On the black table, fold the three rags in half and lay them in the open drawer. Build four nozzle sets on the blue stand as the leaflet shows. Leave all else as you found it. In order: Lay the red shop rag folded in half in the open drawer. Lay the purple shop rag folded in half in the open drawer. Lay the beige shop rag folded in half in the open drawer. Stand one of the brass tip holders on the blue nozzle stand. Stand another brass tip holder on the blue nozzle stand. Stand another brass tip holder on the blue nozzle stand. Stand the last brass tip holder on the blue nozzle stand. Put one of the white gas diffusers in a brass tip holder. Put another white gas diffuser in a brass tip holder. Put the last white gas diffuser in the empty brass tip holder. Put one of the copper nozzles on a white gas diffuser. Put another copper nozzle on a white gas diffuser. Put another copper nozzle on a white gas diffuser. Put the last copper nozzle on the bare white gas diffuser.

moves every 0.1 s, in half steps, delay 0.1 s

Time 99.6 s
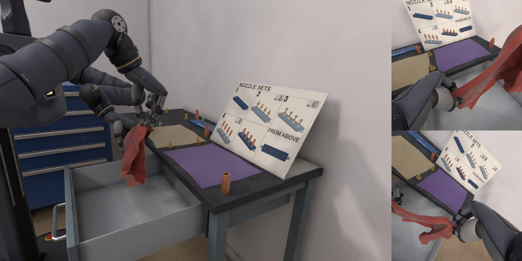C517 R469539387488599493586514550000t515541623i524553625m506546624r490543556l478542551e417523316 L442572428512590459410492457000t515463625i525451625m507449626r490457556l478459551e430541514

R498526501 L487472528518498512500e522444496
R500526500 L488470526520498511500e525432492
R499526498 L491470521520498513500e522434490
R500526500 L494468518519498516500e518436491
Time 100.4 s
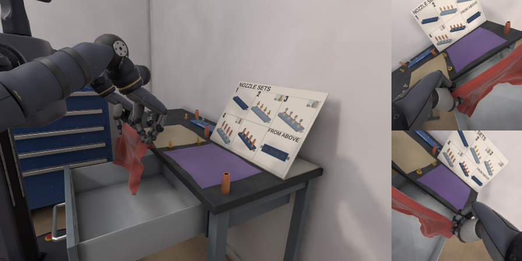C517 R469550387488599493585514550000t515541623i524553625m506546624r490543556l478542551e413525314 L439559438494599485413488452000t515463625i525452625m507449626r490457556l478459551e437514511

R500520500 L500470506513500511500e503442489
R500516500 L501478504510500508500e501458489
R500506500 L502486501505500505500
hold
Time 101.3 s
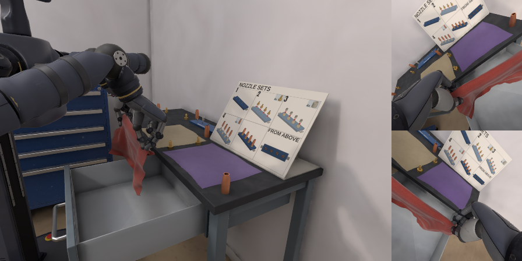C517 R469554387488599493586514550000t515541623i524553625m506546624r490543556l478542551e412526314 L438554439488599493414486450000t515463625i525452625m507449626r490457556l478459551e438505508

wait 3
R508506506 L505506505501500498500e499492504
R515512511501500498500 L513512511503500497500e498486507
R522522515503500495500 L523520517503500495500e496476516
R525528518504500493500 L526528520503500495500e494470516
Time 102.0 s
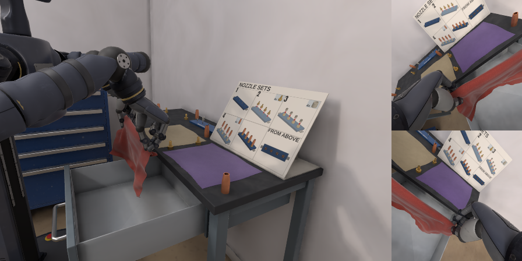C517 R472556389490599494586512550000t515541623i524553625m506546624r490543556l478542551e414528315 L441557441490599494414489450000t515463625i525452625m507449626r490457556l478459551e437502510

R526532520504500493500 L526532520504500493500e495470512
R525534518504500493500 L525532518504500493500e498488507
R523534517504500493500 L525532516504500493500
R521536515504500493500 L521536515504500493500
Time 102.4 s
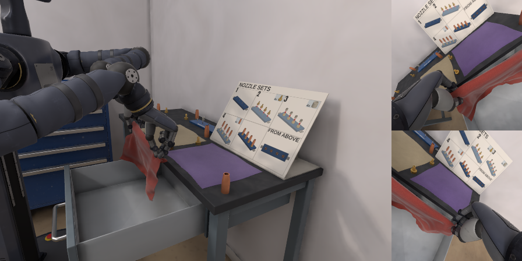C517 R478563393495600497586506550000t515541623i524553625m506546624r490543556l478542551e415532317 L447564445495600497414494450000t515463625i525452625m507449626r490457556l478459551e437499512

R520538513504500491500 L520538513504500493500
R520540513504500491500 L520538513504500493500
R518540512506500492500 L518540512504500491500
R515542509506500492500 L515542509504500491500
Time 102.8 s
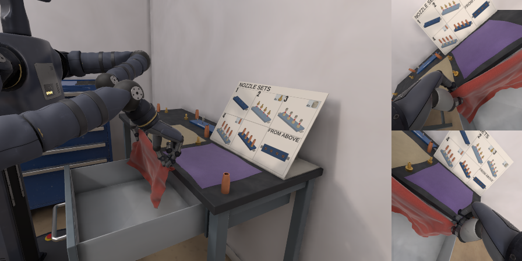C517 R482572396500600500586500551000t515541623i524553625m506546624r490543556l478542551e415536319 L452572448501600501414501450000t515463625i525452625m507449626r490457556l478459551e437503512

R507544504504500493500 L507544504504500493500
R500544500502500493500 L500544500503500495500e504522483
R490542494 L490542494e506520482
R483540490 L483542490
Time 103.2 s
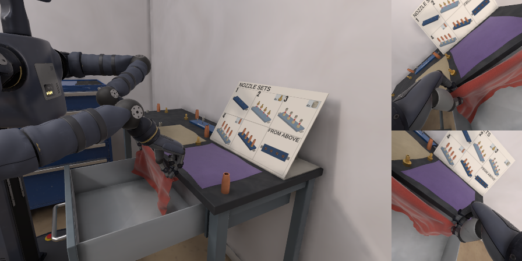C517 R483581396505600502586495551000t515541623i524553625m506546624r490543556l478542551e411539318 L452581448504600502414505450000t515463625i525452625m507449626r490457556l478459551e438508509

R478538487499500502500 L478538487
R476534486497500505500 L476534486499500502500
R473530484498500507500 L473530484496500507500
R468528481498500507500 L468526481496500507500
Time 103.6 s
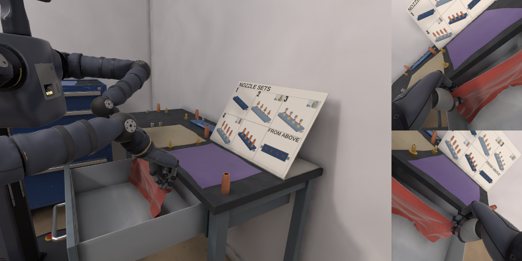C517 R477589393502600501586498551000t515541623i524553625m506546624r490543556l478542551e407539316 L447589445502600501414502450000t515463625i525452625m507449626r490457556l478459551e438515506

R466526480496500507500 L466524480496500507500
R466524480496500507500 L466526480496500507500
R468526479496500507500 L468526481496500507500
R468528481496500507500 L468528481496500507500
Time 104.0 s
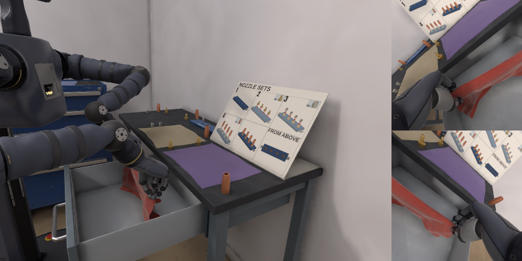C517 R470594389496600498586504551000t515541623i524553625m506546624r490543556l478542551e403537313 L440595441497600498414496450000t515463625i525452625m507449626r490457556l478459551e438520502

R468528481496500507500 L468528481496500507500
R471528483495500505500 L470528481495500505500e495534487
R470530481495500505500 L471528483495500505500e490548492
R471530483496500507500 L469530483496500507500e485560498
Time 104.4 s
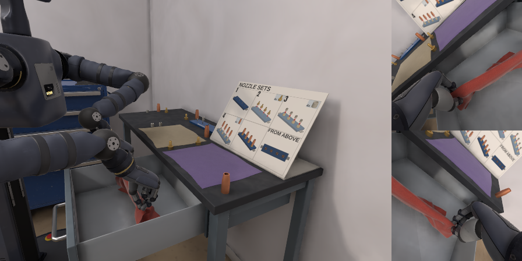C517 R463601385492600495586509550000t515541623i524553625m506546624r490543556l478542551e400535311 L433601437492600495414491450000t515463625i525452625m507449626r490457556l478459551e437528500

R471530483496500507500 L471530483496500507500e481564499
R471528483497500505500 L471530483495500505500e479562497
R471530483497500505500 L471532485497500505500e477558498
R473532484496500507500 L473532484497500505500e478550495
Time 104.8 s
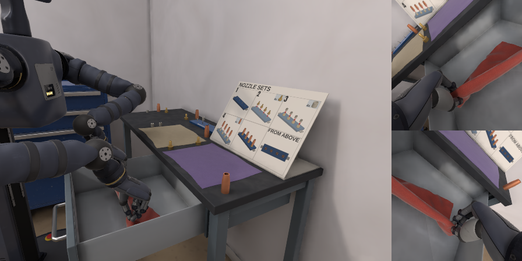C517 R457607381488599493585514550000t515541623i524553625m506546624r490543556l478542551e397533309 L426607433487599493415485450000t515463625i525452625m507449626r490457556l478459551e432541500

R473534484496500507500 L473534482495500505500e478548495
R475532484496500507500 L473534484495500505500e476548496
R478526485 L478526487497500505500e481536497
R485518491497500503500 L485518491497500505500
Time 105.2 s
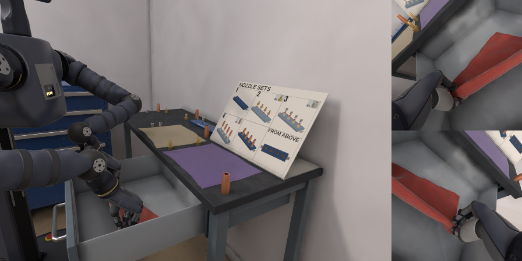C517 R451614378483598490585520550000t515541623i524553625m506546624r490543556l478542551e395533309 L421614430483598490415481450000t515463625i525452625m507449626r490457556l478459551e428551499

R493510496 L493510496
hold
hold
R498500501
hold
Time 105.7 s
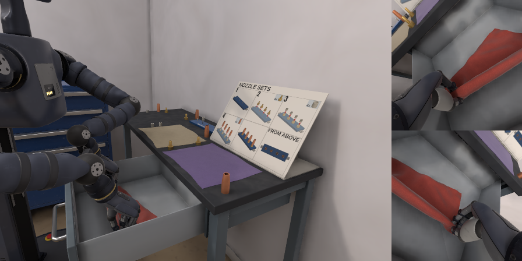C517 R450615377482598489584521549000t515541623i524553625m506546624r490543556l478542551e395534309 L420615429482598489416479451000t515463625i525452625m507449626r490457556l478459551e427552498

R500500500m500496498 Lm498510495
Rt501505498i499499499m500503499r500499502l500499501 Lt502486495i498503499m499503497r500500502l500500501
Rt500493500i500509500m501514501r500496504l501499503 Lt501501498i500490501m500491499r500501504l500501503
Rt500484501i500515501m501522502r500498508l501498507 Lt501511499i499481500m500483499r500501506l501502507
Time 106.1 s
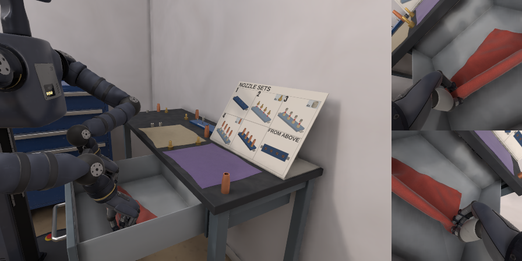C517 R450615377482598489584521549000t516541623i524554625m506548624r490542557l478541552e395534309 L420615429482598489416479451000t515463625i525451625m506448626r490458557l478459552e427552499

Rt499482501i500515500m501517501r500499507l501498506 Lt500514499i500481500m500483500r500501504
Rt499488501i500509500m499511500r500500505 Li499486499
Rl500499502 Lm500496501r500500502l500500502
Rt500499500r500500502l500500502 Lt500501501i499499500
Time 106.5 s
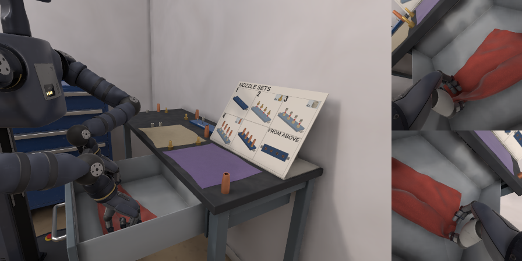C517 R450615377482598489584521549029t515524624i524569625m507568625r490540565l479539558e395534309 L420615429482598489416479451029t515475624i524431625m506430625r490459562l479461558e427552499

Rm500501500r500500501 Lr500500502l500500501
Lr500500502
hold
Lr500501501
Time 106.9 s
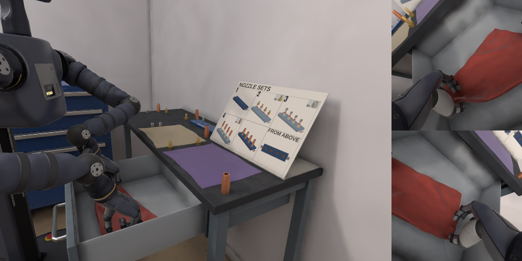C517 R450615377482598489584521549030t515524624i524569625m506569625r490540566l478539560e395534309 L420615429482598489416479451030t515475625i523431625m506430626r490460566l479461559e427552499

Lr500501501
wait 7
R500486500 L500486500
R500472500 L500472500
R500458500 L498458501
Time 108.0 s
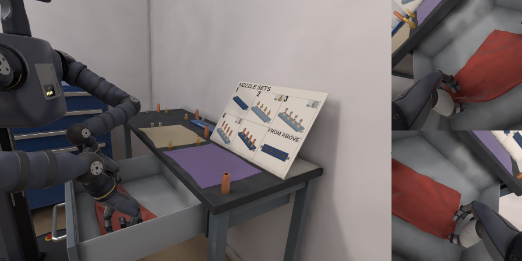C517 R450611377482598489584521549030t515524624i524569625m506569625r490540566l478539560e395532308 L420611429482598489416479451030t515475625i523431625m506430626r490460566l479461559e427551499

R499452502 L498452501
R503454503502498499500 L500454500501498498500e503496497
R506462507503496497500 L502462501503496495500e495510495
R517466516505494495500 L506468507505494495500e497506495
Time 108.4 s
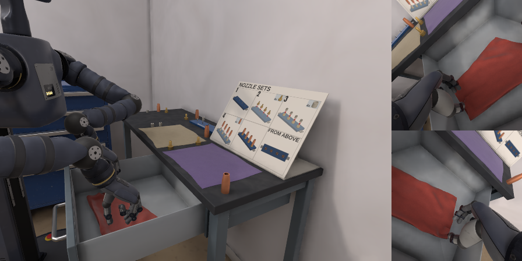C517 R451603378483598490584519551030t515524624i524569625m506569625r490540566l478539560e395527307 L420603429484598490416481449030t515475625i523431625m506430626r490460566l479461559e428550498

R528470528506492492500 L511472512506490492500e509484496
R537478538506490492500 L517478516506490492500e519462495
R540484541506490492500 L519484518506490492500e522458496
R538492542504490493500 L519492518504490493500e516468500
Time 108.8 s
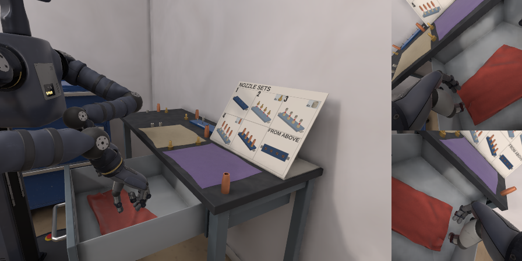C517 R458598385489599493581512557030t515524624i524569625m506569625r490540566l478539560e399532309 L423598433490599493419488443030t515475625i523431625m506430626r490460566l479461559e431544497

R533500541504490493500 L519500516504490493500e509482502
R529508540504490493500 L521508515505492495500e503492503
R528514538505492495500 L521514515505492497500
R523516531503494495500 L516516512503492497500
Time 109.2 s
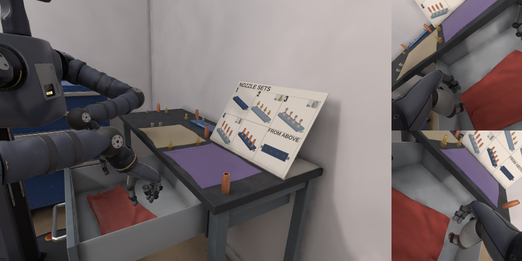C517 R465599393494600496577507563030t515524624i524569625m506569625r490540566l478539560e404540314 L428599436495600496422493437030t515475625i523431625m506430626r490460566l479461559e432542498

R516514523501496498500 L511514510
R509508512501498498500 L505508505501498498500
hold
L500500500
